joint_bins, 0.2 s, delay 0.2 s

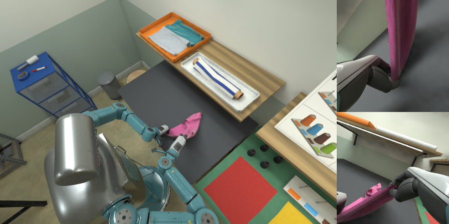R joints 72 42 -94 135 -3 -73 109, 457 -47 186, 38 43 -82, 91 0 42, 0, tips 14 51 120, 22 53 124, 4 58 126. L joints 48 27 -79 114 9 -97 93, 422 95 14, -1 -1 -100, -96 -28 1, 4, tips 16 -38 123, 21 -56 124, 4 -58 125. Torso joints 301. Base. Camera 299 -342 1073, 20 47 -86, 80 -59 -13

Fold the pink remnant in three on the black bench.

128 128 128 128 128 128 128 0 128 128 128 128 128 128 128 128 128 128 128 128 128 128 128 128 0 128 126 128 128 130 128 128 130 127 128 128 128 128
